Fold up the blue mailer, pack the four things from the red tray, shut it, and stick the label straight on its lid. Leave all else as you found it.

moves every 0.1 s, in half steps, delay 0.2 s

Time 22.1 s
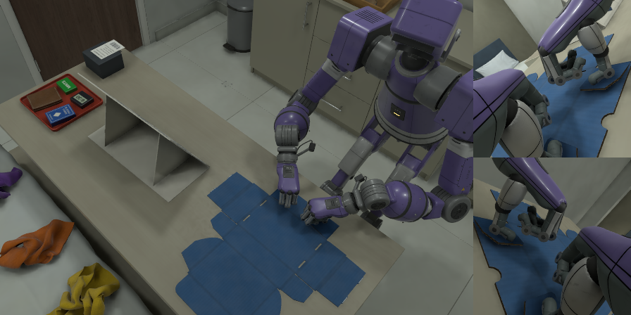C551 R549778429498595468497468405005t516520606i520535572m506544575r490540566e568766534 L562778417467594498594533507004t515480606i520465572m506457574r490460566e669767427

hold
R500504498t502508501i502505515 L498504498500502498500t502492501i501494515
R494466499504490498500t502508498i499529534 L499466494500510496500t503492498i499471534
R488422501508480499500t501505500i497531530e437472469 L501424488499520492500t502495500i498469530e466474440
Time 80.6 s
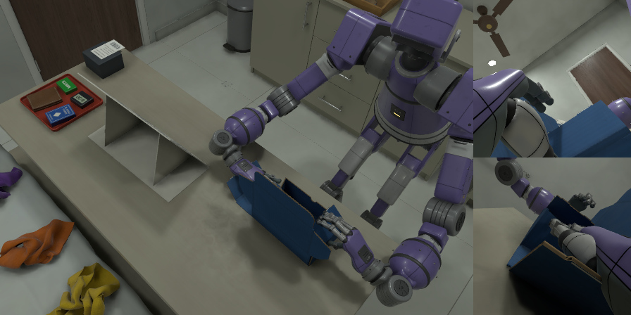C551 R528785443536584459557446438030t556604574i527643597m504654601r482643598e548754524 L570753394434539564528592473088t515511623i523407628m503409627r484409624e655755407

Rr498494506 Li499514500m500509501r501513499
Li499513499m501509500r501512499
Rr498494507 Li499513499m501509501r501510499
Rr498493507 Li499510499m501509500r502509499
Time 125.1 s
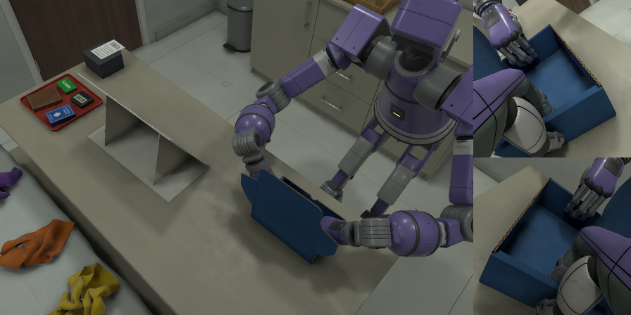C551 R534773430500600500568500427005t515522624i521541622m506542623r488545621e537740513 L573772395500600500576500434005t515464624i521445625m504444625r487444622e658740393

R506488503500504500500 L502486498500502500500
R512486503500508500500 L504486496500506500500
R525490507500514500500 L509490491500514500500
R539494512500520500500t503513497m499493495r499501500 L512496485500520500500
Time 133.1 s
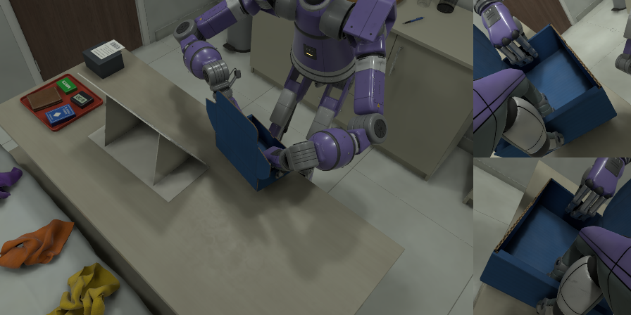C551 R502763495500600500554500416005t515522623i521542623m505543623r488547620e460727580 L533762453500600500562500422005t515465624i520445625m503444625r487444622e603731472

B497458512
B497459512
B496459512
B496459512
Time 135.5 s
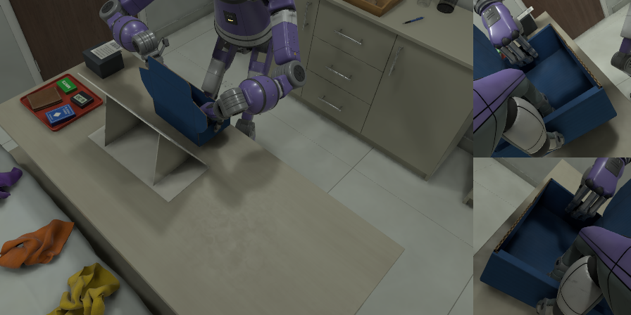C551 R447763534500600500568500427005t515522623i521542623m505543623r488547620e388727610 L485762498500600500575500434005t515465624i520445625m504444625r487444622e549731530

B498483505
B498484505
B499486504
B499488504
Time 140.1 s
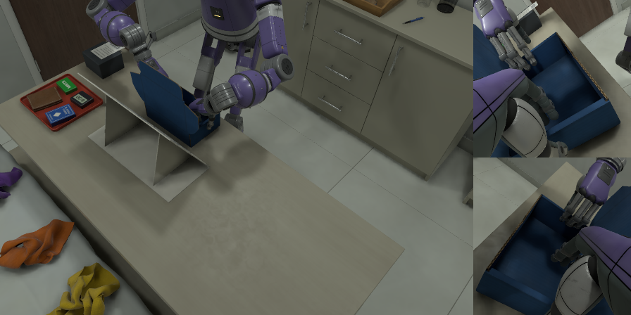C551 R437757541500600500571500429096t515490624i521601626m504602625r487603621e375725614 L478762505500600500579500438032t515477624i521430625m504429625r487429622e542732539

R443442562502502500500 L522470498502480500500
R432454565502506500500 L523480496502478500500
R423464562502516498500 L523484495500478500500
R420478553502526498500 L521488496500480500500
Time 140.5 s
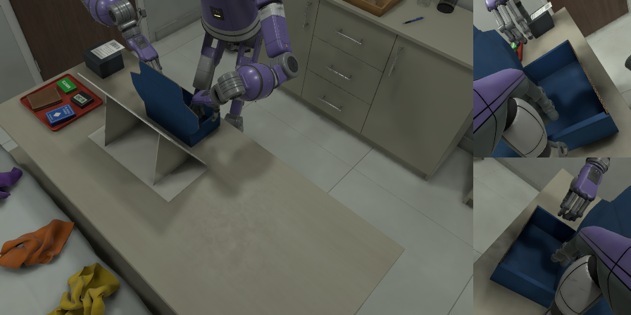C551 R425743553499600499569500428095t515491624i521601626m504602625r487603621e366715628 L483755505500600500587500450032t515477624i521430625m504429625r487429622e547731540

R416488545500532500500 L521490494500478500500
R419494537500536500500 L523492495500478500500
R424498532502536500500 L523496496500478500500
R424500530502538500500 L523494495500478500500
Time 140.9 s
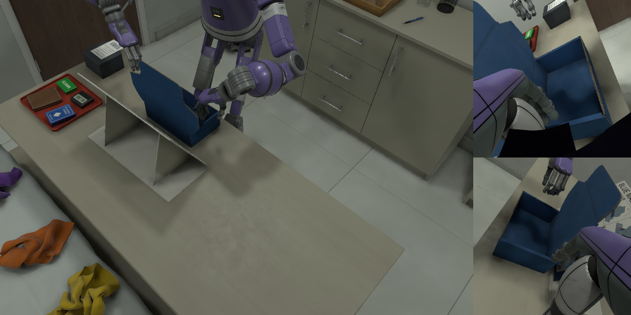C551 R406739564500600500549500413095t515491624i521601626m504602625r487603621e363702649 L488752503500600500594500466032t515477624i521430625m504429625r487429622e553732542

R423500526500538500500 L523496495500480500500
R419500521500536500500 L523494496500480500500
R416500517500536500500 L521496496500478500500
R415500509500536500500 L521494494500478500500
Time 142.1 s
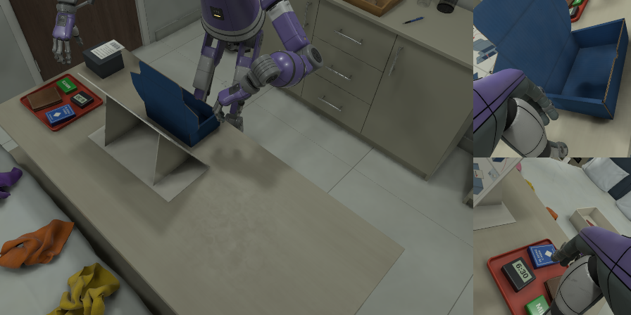C551 R349740567500600500469500405095t515491624i521601626m504602625r487603621e365684665 L502749501500600500599500513032t515477624i521430625m504429625r487429622e568731551

R426502494500528500500 L517496496500482500500
R464502496500514502500
hold
L502502500
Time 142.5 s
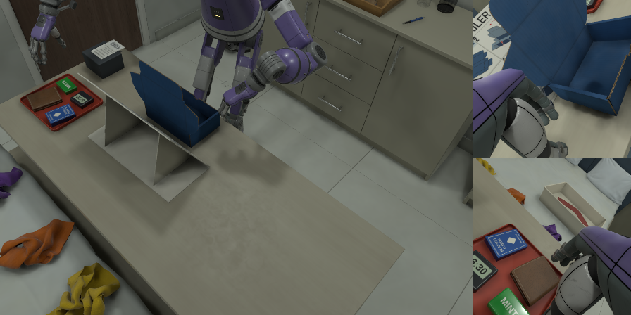C551 R337741566501600500454500411095t515491624i521601626m504602625r487603621e364690661 L505748500500600499597500523032t515477624i521430625m504429625r487429622e572731554

hold
R500500500 L500500500
hold
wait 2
L500498500
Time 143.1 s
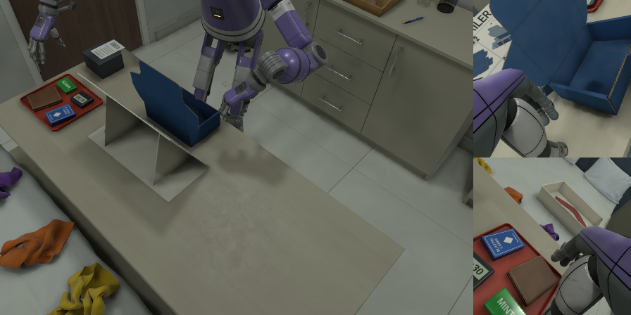C551 R337740566500600500454500411095t515491624i521601626m504602625r487603621e364690661 L505748500500600499597500523032t515477624i521430625m504429625r487429622e572731554

hold
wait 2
R495512491500486504500t500498499i500504498m500503500r500503500
R488522483499470508500
R486528478499464508500
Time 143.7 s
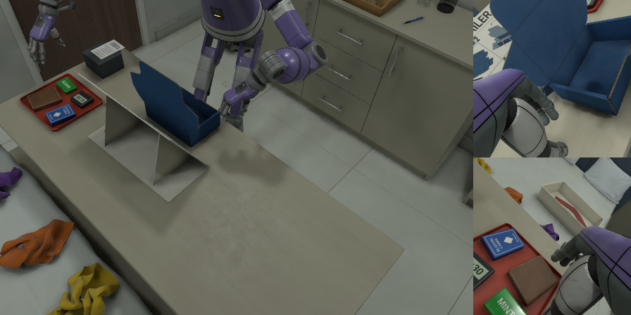C551 R337741565499600500457499410096t515491624i521601626m504603625r487604621e364690660 L505748500500600499597500523032t515477624i521430625m504429625r487429622e572731554

R486528478499466510500e496522479
R488528479499466510500t500499500
R488526481499464510500
R486528480499464510500
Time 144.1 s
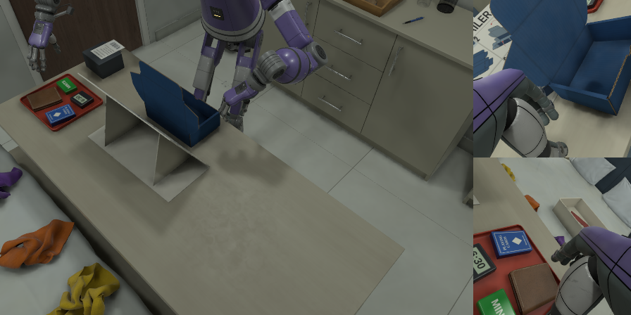C551 R334746561493600499479497402096t515489623i521600626m504605625r487606621e363696656 L505748500500600499597500523032t515477624i521430625m504429625r487429622e572731554

R486528480499466510500
R486528478501466508500
R486528478501464510500
R486526478499464510500
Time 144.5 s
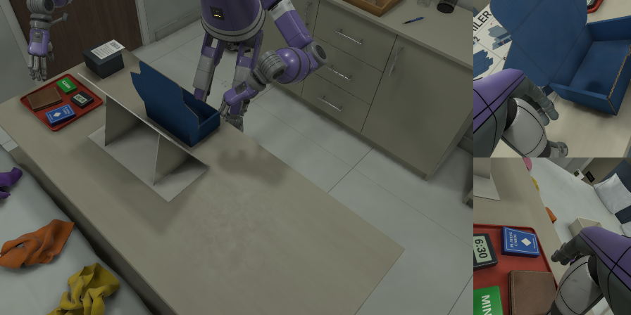C551 R331752557487599495505496400096t515488623i521600626m504605625r487606621e363703649 L505748500500600499597500523032t515477624i521430625m504429625r487429622e572731554

R486526480499464510500
R486528480501464510500
R486528480501464510500
R486528480499464510500
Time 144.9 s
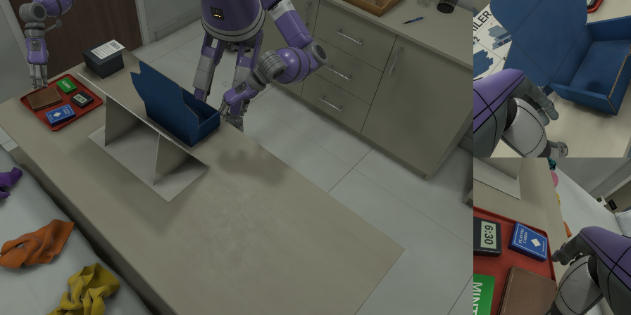C551 R328758552482598491532497405096t515488623i521600626m504605625r487606621e364710639 L505748500500600499597500523032t515477624i521430625m504429625r487429622e572731554

R488526481499468510500
R491516487499480506500
hold
hold
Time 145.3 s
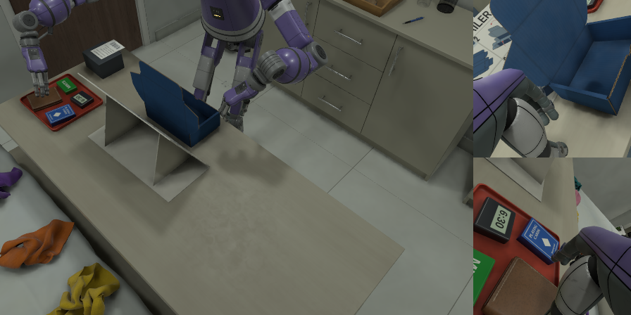C551 R325764548479597486554499416096t515488623i521600626m504605625r487606621e366713628 L505748500500600499597500523032t515477624i521430625m504429625r487429622e572731554

hold
hold
R502530496t500501500i500504499m500499500r500499500
R503556492500502502500
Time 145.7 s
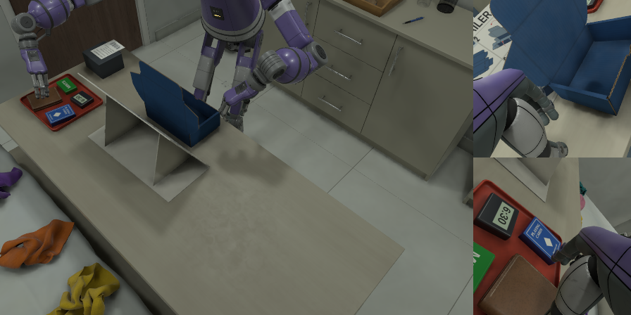C551 R325764548479597485555500417096t515488623i521600626m504605625r487606621e366713628 L505748500500600499597500523032t515477624i521430625m504429625r487429622e572731554

R503560494i500503499
R500544498500502500500
R500530500
R500520500
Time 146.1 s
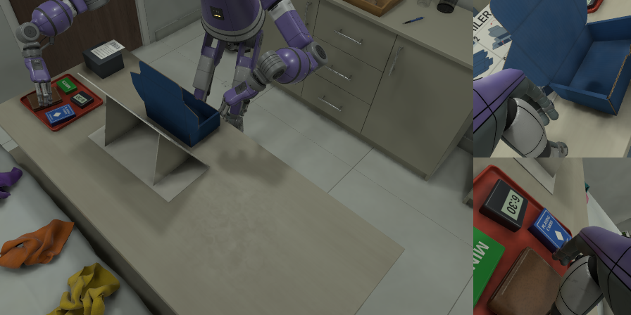C551 R325776547479597486554500416096t515489623i521603625m504604625r487605621e368717625 L505748500500600499597500523032t515477624i521430625m504429625r487429622e572731554

R500512500
hold
R500500500
hold
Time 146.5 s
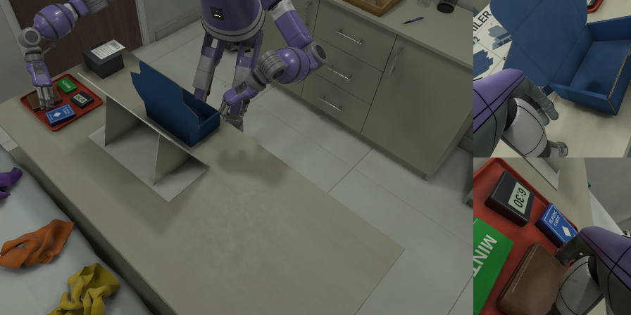C551 R325778547478597486554500416096t515489623i521602625m504604625r487605621e369718624 L505748500500600499597500523032t515477624i521430625m504429625r487429622e572731554

Rt500507501i500499500m500497500r500497500
Rt500510501i500497500m500495500r500494500
Rt500504501i500502499m500495500
Rm500495500r500494500
Rm500495500r500494500
Rm500495500r500494500
Rm500495500r500499500
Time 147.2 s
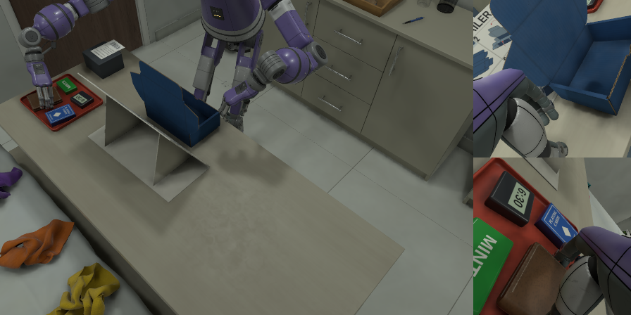C551 R325778547479597486554500416093t515491624i521602625m504597625r487596621e369718624 L505748500500600499597500523032t515477624i521430625m504429625r487429622e572731554

Rt500508502i500501500m500499500
Rt500517503i500496501m500498500r500499500
Rt500524503i500492502m500495500r500497501
Rt500523502i500490502m500492500r500495501
Rm500491500
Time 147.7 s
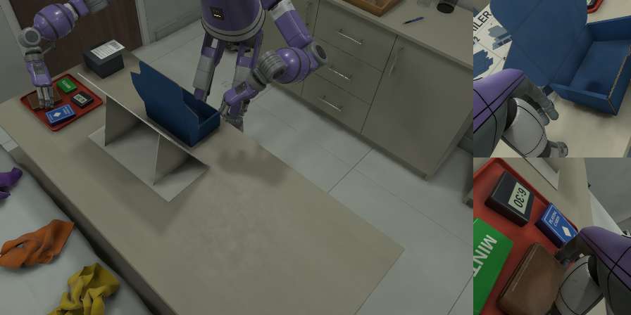C551 R325777547478597486554500416088t516496625i521600626m504597625r487597621e369718625 L505748500500600499597500523032t515477624i521430625m504429625r487429622e572731554

R500498500t499520501
R500486500m500491500
R500468500
R500444500e486474519
R500432500e484468518
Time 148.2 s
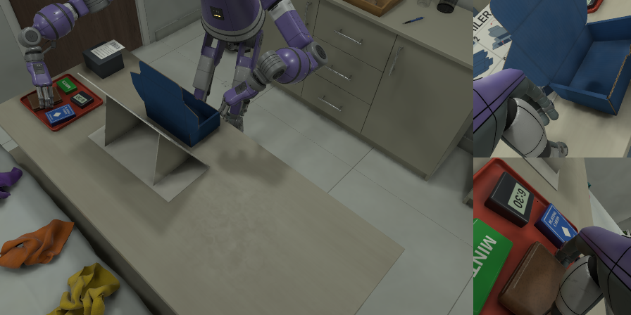C551 R325776547478597486554500416086t516496625i521598626m504596625r487596622e368717626 L505748500500600500597500523032t515477624i521430625m504429625r487429622e572731554

R500450500
Rt498520502r501495500
hold
hold
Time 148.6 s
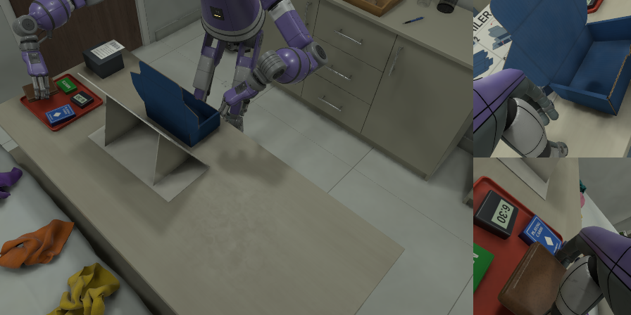C551 R325765547478597486554500416086t516496625i521598626m504596625r487596621e366713628 L505748500500600499597500523032t515477624i521430625m504429625r487429622e572731554

R508458503
R521422508500498500500
R550432518500496500500
R582468523500494500500
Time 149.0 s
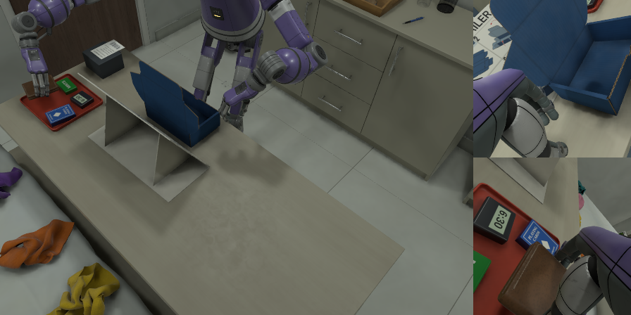C551 R329755548478597486555500416086t515496625i521598626m504596625r487596621e364710632 L505748500500600499597500523032t515477624i521430625m504429625r487429622e572731554

R598494527500494500500
R604500528500492498500
R606502528500492498500
R604500526500492498500t497520501r500494501
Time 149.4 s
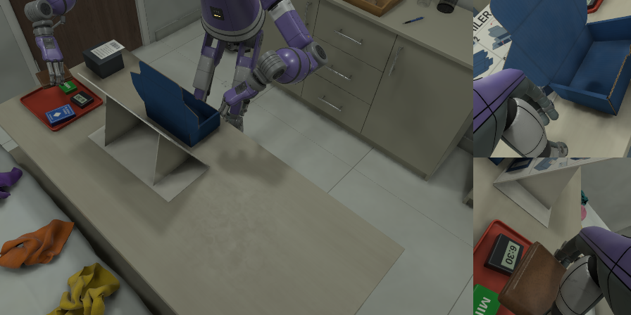C551 R346753553478596485558501419086t515496625i521598626m504596625r487596621e363705647 L505748500500600500597500523032t515477624i521430625m504429625r487429622e572731554

R606500526500492498500
R604502524500492498500
R602502520500492498500
R605502516500492498500
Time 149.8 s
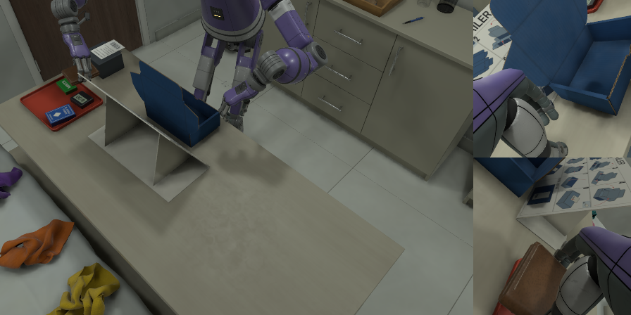C551 R368753558479596484563501422086t514496625i520598626m504596625r487596622e363698656 L505748500500600500597500523032t515477624i521430625m504429625r487429622e572731554

R606500510500492498500
R606500504500490498500e500518484
R605500498500490498500t499520501r501495500e499530472
R602500491498492500500
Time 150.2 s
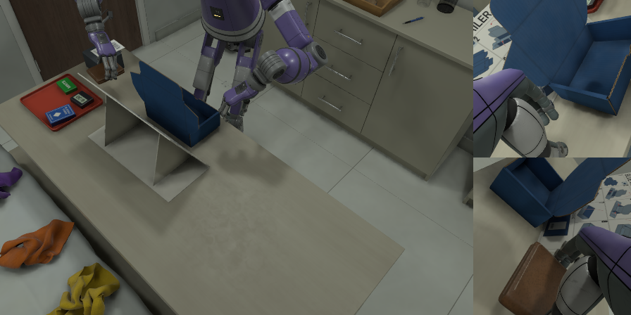C551 R391753561481597483567501426086t514496624i520598626m504596625r487596622e364699656 L505748500500600499597500523032t515477624i521430625m504429625r487429622e572731554

R602500485500492500500
R603500477500492498500
R598500467500494498500
R597500457500494500500t500519502i500494502r500494501
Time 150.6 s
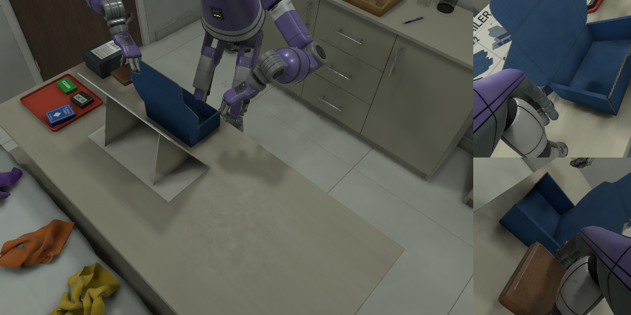C551 R413753558482597482572500430086t514496624i521598626m504596625r488596621e365711645 L505748500500600499597500523032t515477624i521430625m504429625r487429622e572731554

R593500446
R583502439500498500500
R580502433
R578500430498496500500
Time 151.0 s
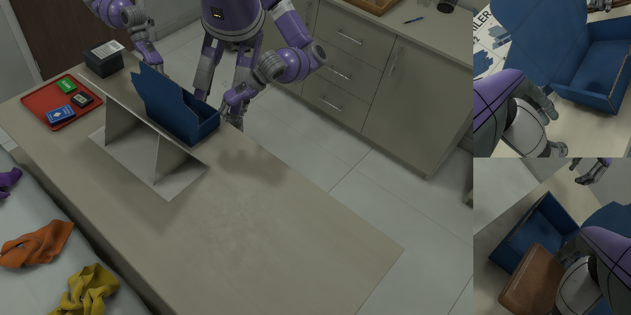C551 R433754547482597482573500432087t515496624i521599626m504596625r487595622e373727622 L505748500500600499597500523032t515477624i521430625m504429625r487429622e572731554

R578500430
R578500430e560510410
R578502430
R574510432498498500500
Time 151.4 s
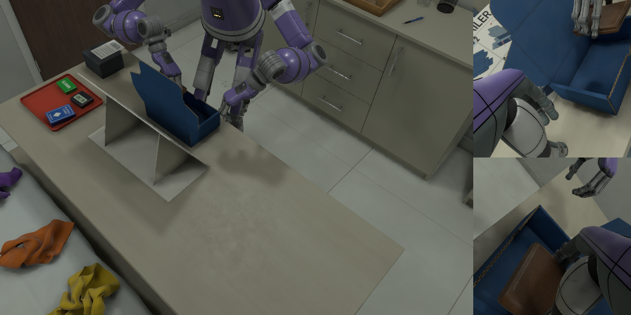C551 R452754530482597481575500433087t515496624i521599626m504596625r487595622e387732601 L505748500500600499597500523032t515477624i521430625m504429625r487429622e572731554

R559536442
R537566458
R519592478500498498500
R505598491
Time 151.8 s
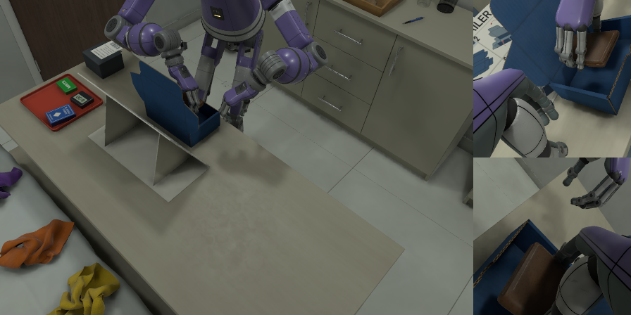C551 R463764519483597481575500434087t515496624i521599626m504596625r487595622e399735591 L505748500500600499597500523032t515477624i521430625m504429625r487429622e572731554

R498574500
R498540502
R498520502
R498514500
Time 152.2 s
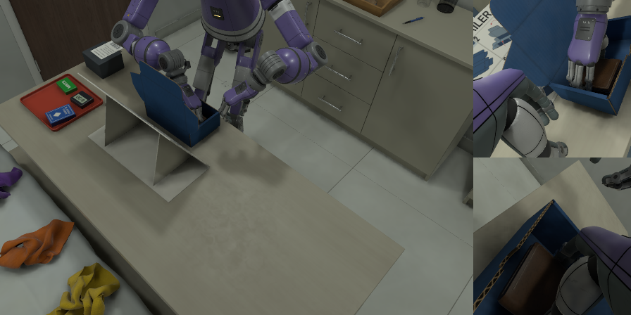C551 R464776518483597481576500435087t515496624i521599626m504596625r487595622e401740595 L505748500500600499597500523032t515477624i521430625m504429625r487429622e572731554

hold
hold
R498504502500502502500t500515502i500495501m501494500r500497500
Rt500505501i500498500m500498500r500499500
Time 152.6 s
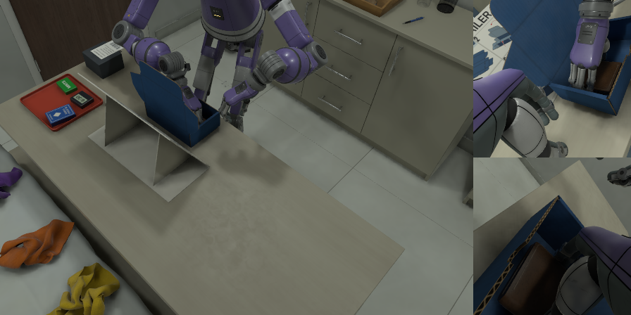C551 R464778518484597480576499435087t515496624i520599626m504596625r487595622e401741595 L505748500500600499597500523032t515477624i521430625m504429625r487429622e572731554

Rt500499500i500501500m500501500r500501500
R498504500502500500500t500499500i500502500m500501500r500501500
Rt500499500i500502500m500501500r500502500
Rt500499500m500502500r500502500
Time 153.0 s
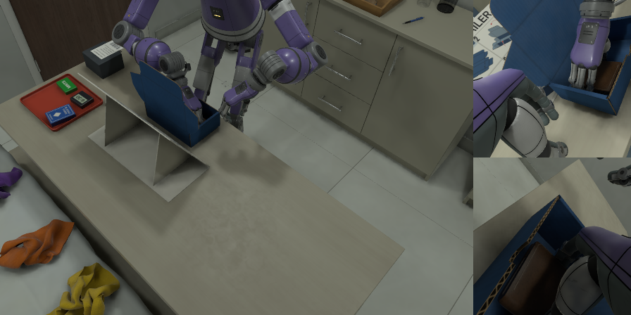C551 R464778518483597480575499434091t515493624i520601626m504598625r487597622e401741596 L505748500500600499597500523032t515477624i521430625m504429625r487429622e572731554

Rt500498500m500504500r500504500
Rt500498499r500503500
hold
Rt500499500
hold
